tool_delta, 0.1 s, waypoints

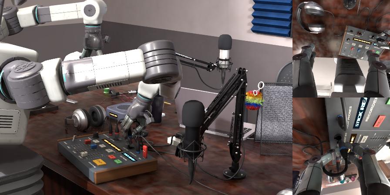R -52 587 1675, -32 92 22, -78 -12 -61, 4, tips 0 -10 144, 12 16 147, -12 5 144. L -199 386 1845, 0 100 0, 66 0 -75, 126, tips 0 75 145, 12 -74 147, -12 -74 147. Camera 1428, 0 26 97, 100 -1 0

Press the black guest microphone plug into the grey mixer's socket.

R502500502501500501496t500520490i500479491m500490495 L500500500500500500500
